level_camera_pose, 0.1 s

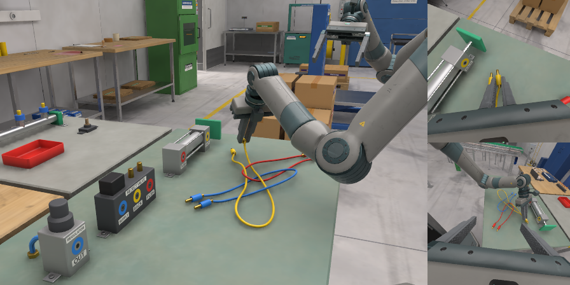R 402 162 1278, -41 60 -68, -86 -3 50, 128. L 97 401 1181, -15 86 49, 96 0 29, 14. Camera 1310, 0 33 94, 100 0 0
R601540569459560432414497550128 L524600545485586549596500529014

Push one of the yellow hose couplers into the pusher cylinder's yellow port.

R601541569458560432414497550128 L522598547474586545587500549000
